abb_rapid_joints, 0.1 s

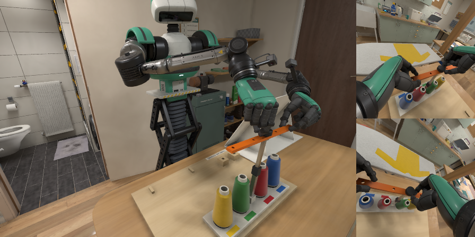R joints 73 30 -70 79 40 -82 65, 623 -152 267, -1 0 -100, 94 -35 -1, 0, tips 18 40 121, 16 57 124, 7 45 62, -10 43 56, -22 42 51. L joints 61 18 -58 54 100 -40 15, 640 -27 252, -16 -80 -58, -98 19 0, 5, tips 14 -33 124, 15 -61 126, 7 -45 63, -10 -43 56, -22 -42 51. Torso joints 429. Base. Camera 842 -545 464, -78 51 -36, 56 83 -5
T_ROB_R: MoveAbsJ [73.1,29.5,-69.7,78.5,39.7,-82.4,65.5], vmax, fine, tool0;
T_ROB_R: g_MoveTo 0.0;
T_ROB_R: Set_thumb [17.7,39.7,120.9];
T_ROB_R: Set_index [16.2,56.8,123.8];
T_ROB_R: Set_middle [6.8,45.0,62.2];
T_ROB_R: Set_ring [-9.9,42.8,55.7];
T_ROB_R: Set_little [-21.8,41.8,51.0];
T_ROB_L: MoveAbsJ [61.3,18.5,-58.3,54.1,99.9,-39.9,14.9], vmax, fine, tool0;
T_ROB_L: g_MoveTo 4.7;
T_ROB_L: Set_thumb [13.7,-33.4,124.0];
T_ROB_L: Set_index [15.4,-61.2,125.7];
T_ROB_L: Set_middle [6.6,-45.1,62.7];
T_ROB_L: Set_ring [-10.2,-42.7,55.5];
T_ROB_L: Set_little [-22.0,-42.1,51.0];
Set_torso [429.1];
Set_base [0.0,0.0,0.0];

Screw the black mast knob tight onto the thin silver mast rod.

T_ROB_R: MoveAbsJ [73.1,29.1,-69.7,78.2,39.8,-82.4,65.5], vmax, fine, tool0;
T_ROB_R: g_MoveTo 13.1;
T_ROB_R: Set_thumb [9.7,25.7,122.9];
T_ROB_R: Set_index [15.2,63.8,124.8];
T_ROB_R: Set_middle [6.8,45.1,62.3];
T_ROB_R: Set_ring [-10.0,43.0,55.4];
T_ROB_R: Set_little [-21.3,40.9,51.8];
T_ROB_L: MoveAbsJ [61.3,18.1,-58.4,54.0,100.0,-39.9,14.8], vmax, fine, tool0;
T_ROB_L: g_MoveTo 0.0;
T_ROB_L: Set_thumb [17.5,-50.7,118.2];
T_ROB_L: Set_index [18.3,-44.4,119.8];
T_ROB_L: Set_middle [6.6,-45.2,62.7];
T_ROB_L: Set_ring [-10.3,-42.9,55.2];
T_ROB_L: Set_little [-21.6,-42.0,51.0];
Set_base [0.2,0.0,0.0];
